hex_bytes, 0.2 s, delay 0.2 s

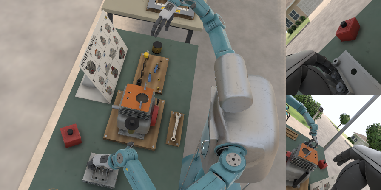R 179 1042 1134, -20 94 -28, -56 -34 -75, 96, tips 15 -12 123, 21 106 124, 4 106 125. L -62 1336 557, 1 100 0, 98 -1 -20, 65, tips 16 -7 125, 21 -87 125, 4 -87 125. Base. Camera 2169, 7 81 58, 100 -9 0

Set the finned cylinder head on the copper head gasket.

8008008008008008000008008008008008008008008008008AA8246F980F7F08C279D800800800800800800800800800800800800
